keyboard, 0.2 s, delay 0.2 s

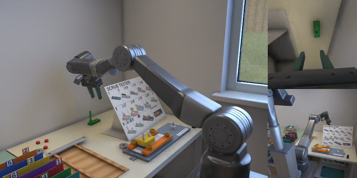R -211 346 1256, 18 94 29, -85 0 53, 41. Base. Camera 508, 0 24 97, 100 1 0

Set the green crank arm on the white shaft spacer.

> a8 f16 w1
